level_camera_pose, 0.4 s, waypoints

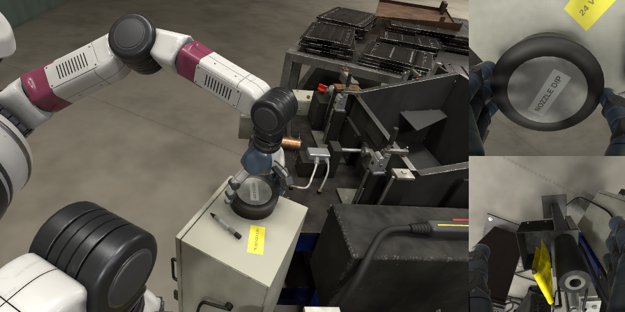R -92 456 151, 0 100 0, -3 0 100, 126, tips 0 -75 145, 23 74 147, 0 74 147, -23 74 147. L 92 511 547, -3 99 11, -90 2 -44, 115, tips 0 68 145, 23 -61 147, 0 -65 146, -23 -61 147. Camera 555, 5 60 80, 100 -8 0
R477614288500600500497500600126t500500500i500500500m500500500r500500500 L523628387497599511410502456115t500500500i500500500m500500500r500500500

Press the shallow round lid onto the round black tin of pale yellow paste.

L523629387498600502411500455101t500467502i500516501m500522503r500514501
